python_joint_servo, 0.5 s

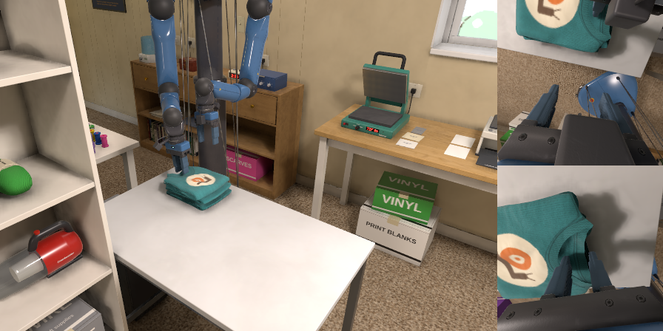R joints -3 7 90 5 -91 -131, 499 -173 71, 9 9 -99, -71 -69 -13, 30. L joints -44 8 102 -8 -105 -5, 404 -54 154, 17 3 -99, -71 -69 -14, 70. Torso joints 786. Base. Camera 1889 -149 823, -87 16 -47, 17 99 2
right.servo_j([-0.055, 0.117, 1.564, 0.089, -1.582, -2.285])
right.gripper.move(0.030)
left.servo_j([-0.768, 0.145, 1.786, -0.146, -1.832, -0.084])
left.gripper.move(0.070)
torso.move(0.786)
base.move(0.000, 0.000, 0.000)

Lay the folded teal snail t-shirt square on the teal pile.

right.servo_j([-0.059, 0.123, 1.530, 0.080, -1.561, -2.284])
right.gripper.move(0.022)
